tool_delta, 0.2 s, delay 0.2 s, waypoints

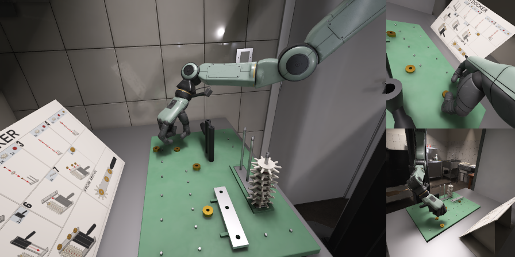R -77 360 591, 7 99 -8, -79 1 -62, 18, tips 22 30 129, 23 83 131, 8 52 90, -13 49 79. Base. Camera 422, -2 46 89, 100 4 0

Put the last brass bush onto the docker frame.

R490500529499499502501t500500500i500500500m500500500r500500500 B500500500
